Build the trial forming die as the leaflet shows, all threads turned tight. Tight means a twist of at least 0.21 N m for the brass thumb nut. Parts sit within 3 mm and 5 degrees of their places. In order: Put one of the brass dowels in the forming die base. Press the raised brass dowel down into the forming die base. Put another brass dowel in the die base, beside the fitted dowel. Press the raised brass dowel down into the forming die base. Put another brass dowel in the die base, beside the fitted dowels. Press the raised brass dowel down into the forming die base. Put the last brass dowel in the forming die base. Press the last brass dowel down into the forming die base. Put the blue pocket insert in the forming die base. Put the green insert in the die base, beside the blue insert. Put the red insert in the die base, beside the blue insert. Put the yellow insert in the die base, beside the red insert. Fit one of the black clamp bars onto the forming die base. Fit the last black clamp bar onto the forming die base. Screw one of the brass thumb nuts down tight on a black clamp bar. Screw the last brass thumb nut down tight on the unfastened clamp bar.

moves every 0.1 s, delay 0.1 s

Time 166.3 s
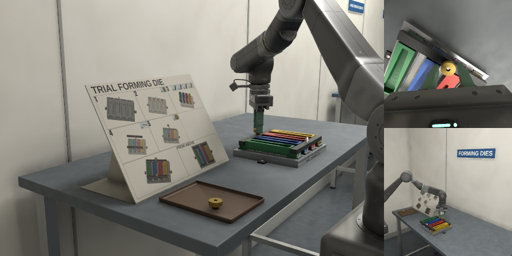C512 R557574582500600500486500599038e569472500

R500499498500444500500
R500499499500444500500
R500499499500444500500
R500499499500444500500
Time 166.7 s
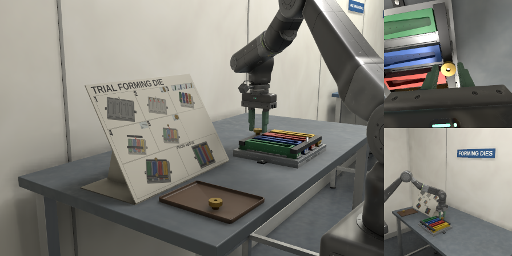C512 R557574582500600500412500547038e569472500

R500499498500448500462
R500499498500467500500
R500499499500486500500
hold
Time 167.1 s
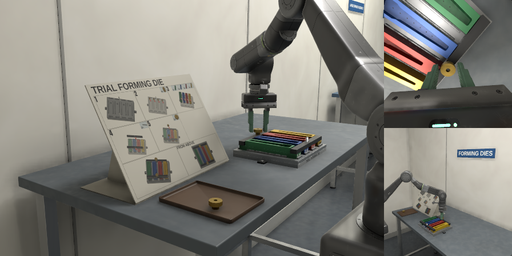C512 R557574581501600500400500490038e569472500

hold
hold
hold
R500499499501523501500
R500499499501546501500
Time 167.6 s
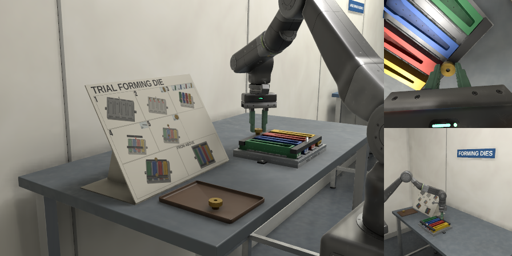C512 R557574581500600500400500490029e569472500

R501498499500556500500
R501498499500556500500
R501498499501556500500
R501498499501556500500
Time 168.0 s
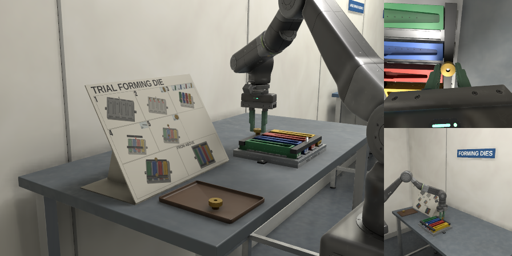C512 R556574581500600500425500566028e569472500

R501498499500556500500
R501498498500556500500
R501498498500556500500
R502498498500556500500
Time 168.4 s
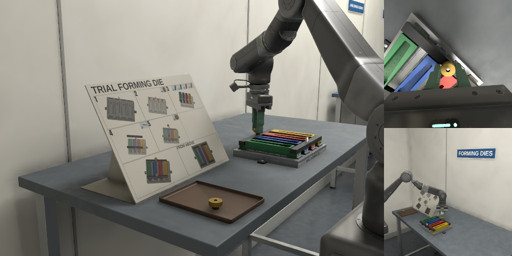C512 R556574582500600500488500599028e569472500

R502498498500556500500
R502498497500556500500
R502498497500556500500
R501498497500556500500
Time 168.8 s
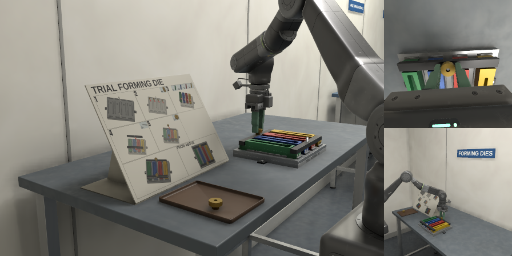C512 R556574582500600500573500568028e569472500

R501498497500556500500
R501498497499556500500
R501498497499556500500
R501498497500556500500
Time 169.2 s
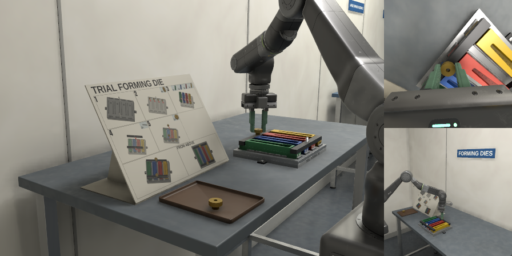C512 R557574582500600500600500492028e569472500

R501498497500556500500
R500498497500556500500
R500498497500556500500
R500498497500555501500
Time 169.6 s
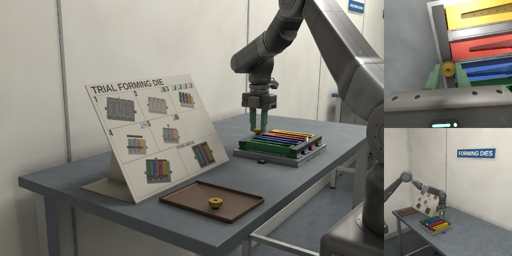C512 R557574582500600500561500421028e569472500

R500498497500555501500
R500498497500556500500
R500498498500556500500
R499498498500556500500
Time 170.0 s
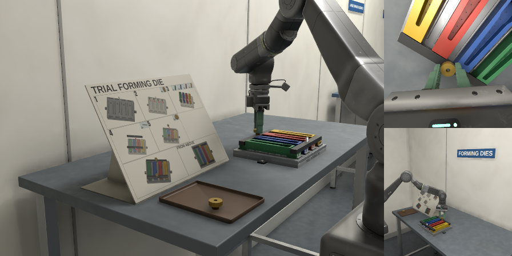C512 R557574582500600500483500401028e569472500

R499497498500556500500
R499497498500552500510
R500497498500534500500
R500497499500514500500
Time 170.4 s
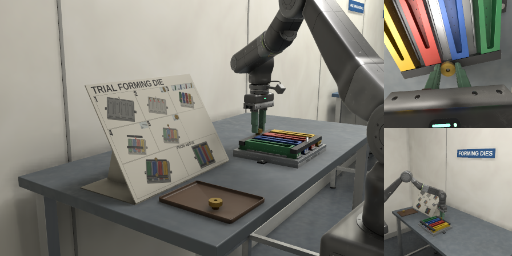C512 R557574581500600500419500441028e569472500

hold
hold
R500500498500500500500
hold
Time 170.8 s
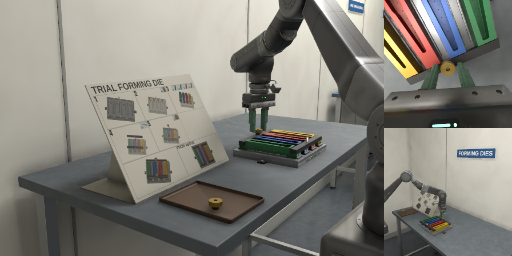C512 R557573582500600500416500446038e569472500

hold
hold
R500500499500477500500
R500500499500454500500
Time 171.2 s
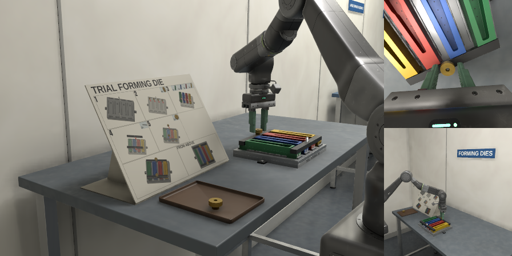C512 R557574581500600500423500436038e569472500

R500500499500446500500
R501499499500445500500
R501499498500445500500
R500499498500445500500
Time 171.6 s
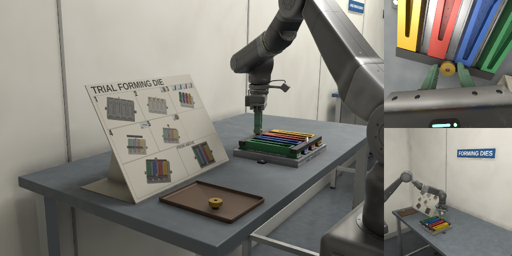C512 R557574582500600500494500400038e569472500

R500499499500445500500
R500499499500445500500
R500499499500445500500
R500498498500445500500
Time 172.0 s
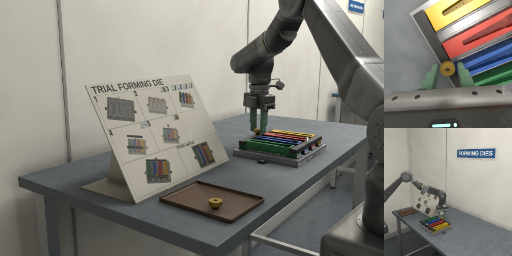C512 R557574582500600500569500427038e569472500

R500498499500445500500
R500499499500445500500
R500499499500445500500
R500499498500445500500
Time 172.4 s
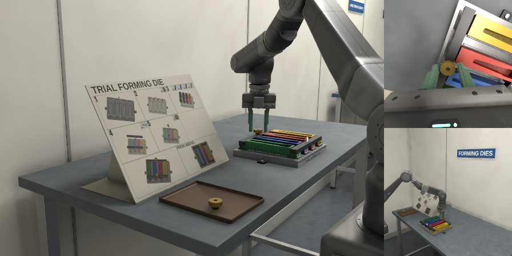C512 R557574582500600500600500501038e569472500

R500499498500445500500
R500499499500445500500
R500499499500445500500
R501499499500445500500
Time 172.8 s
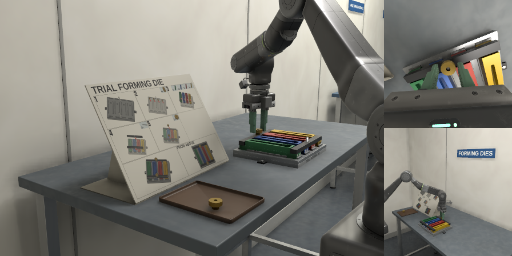C512 R557574582500600500567500574038e569472500

R501499498500444500500
R500499498500448500461
R499499499501467500500
R500499499501486500500
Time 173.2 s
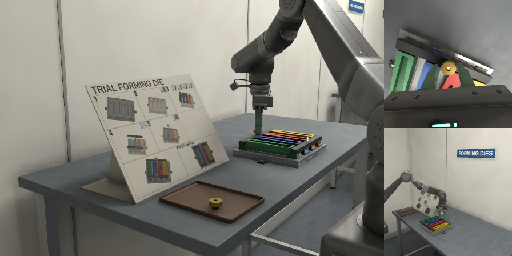C512 R557574581500600500508500600038e569472500

hold
hold
hold
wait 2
R500499498500523500500
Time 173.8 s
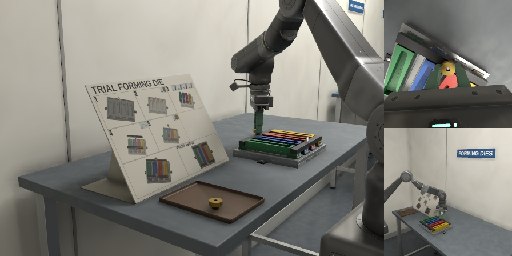C512 R557574582500600500501500600029e569472500

R500499498500546500500
R500498498500555500500
R500498498500555500500
R500498498500555500500
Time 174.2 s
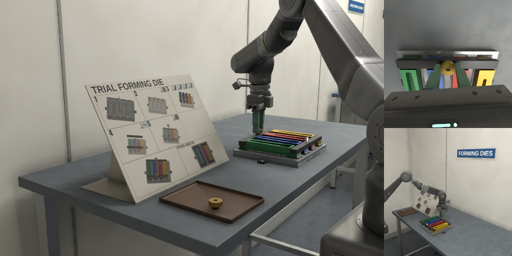C512 R557574582500600500560500580029e569472500

R500498498500555500500
R500498498500555500500
R500498498500552500500
R500498498500540501500
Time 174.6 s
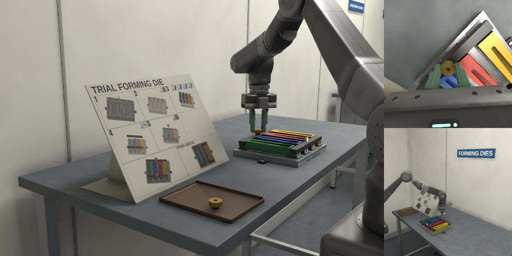C512 R557574582500600500599499511029e569472500

R501498498500527501500
R501498498500521500500
R501498498500520500500
R500498498500520501500
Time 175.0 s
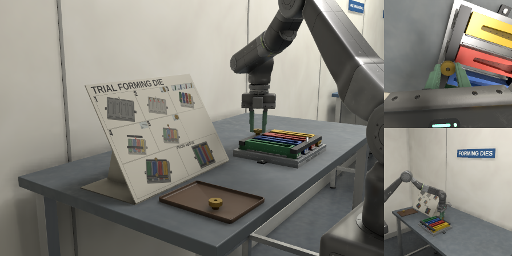C512 R557574582500600500594500467029e569472500

R501498498500519501500
R501498498500514500500
R501498498500510500500
R501498498500508500500
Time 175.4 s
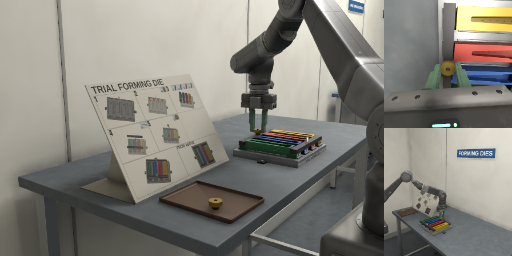C512 R557574582500600500585500448029e569472500

R500499499500498500500
hold
hold
hold
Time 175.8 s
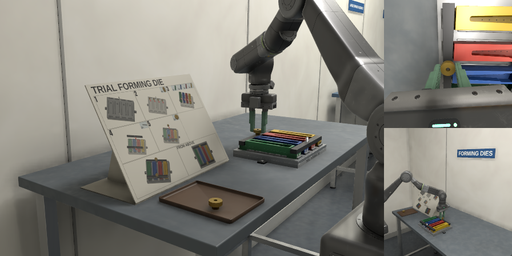C512 R557574582500600500586500449029e569472500

hold
R500498498500508500500
R500498498501516500500
R500498498501520500500
R500499498500496500500
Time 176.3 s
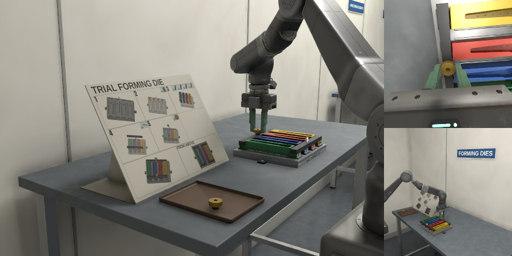C512 R557574582501600500576500435029e569472500

hold
hold
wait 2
R500499499500499500510
hold
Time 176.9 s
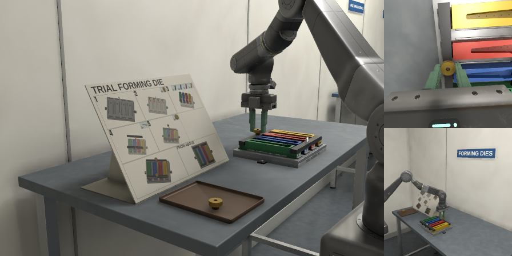C512 R556574582500600500582500443028e569472500

hold
hold
hold
hold
R499489493500498500500
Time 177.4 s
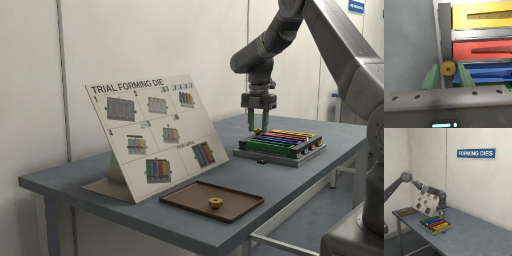C512 R556574582500600500582500443038e569472500

R496479485500494500500
R490475469500488500500
R485479454500482500500
R482484445500478500500
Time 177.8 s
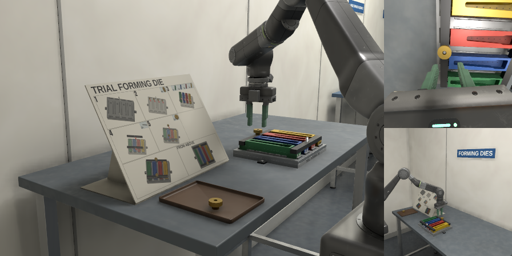C512 R553566573500600500589500454038e569466494

R481489442500476500500
R481494441500476500500
R481496440500476500503
R481498440499476500500
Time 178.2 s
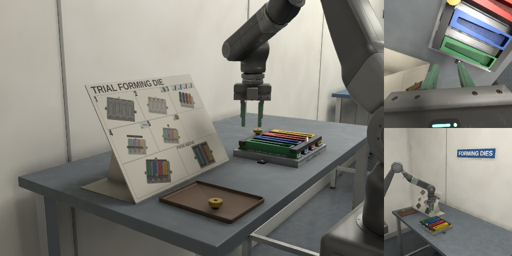C512 R544562545500600501600500493038e567449473

R481500440499476500500
R481502441500475500500
R481502441500475500500
R481503440499476500500
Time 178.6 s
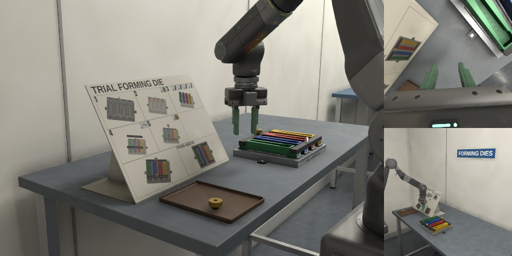C512 R537563523500600501597500525041e566444461

R481505440499476500500
R481506441499476500500
R481507441499476500500
R481508441500476501500
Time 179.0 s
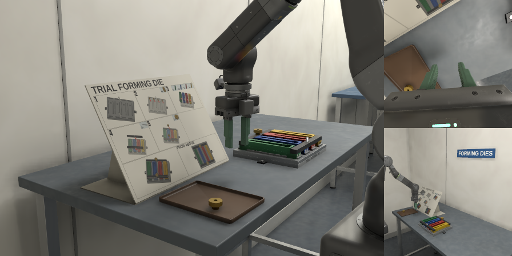C512 R528565497501600500581499558041e565439448

R482509442500476501500
R482510442499477500500
R481512443499477500500
R482515447499478500500
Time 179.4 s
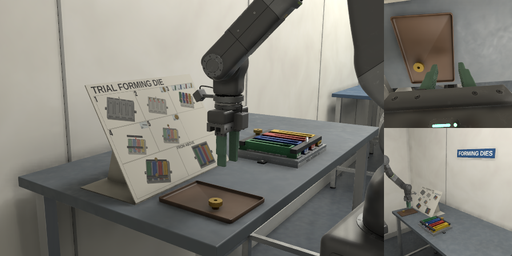C512 R520570472501600501556499583041e563438436

R485516454499481500500
R489516467499487500500
R494514479499492501500
R497509491499496501500
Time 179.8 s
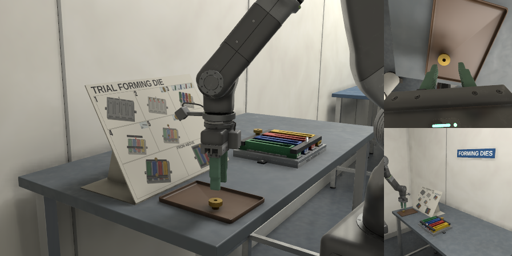C512 R514577454501600500532500595041e555440429

R499503498
R500500500
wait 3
R501500501
R501500502
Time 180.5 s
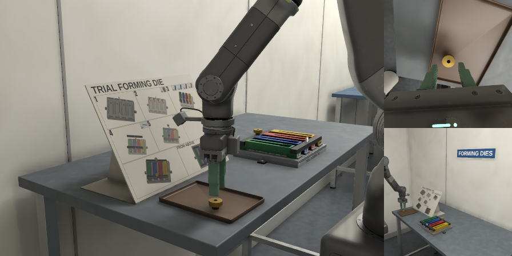C512 R513578453500600500532500595041e554440429

hold
hold
hold
R500505500
R499511501501500500500
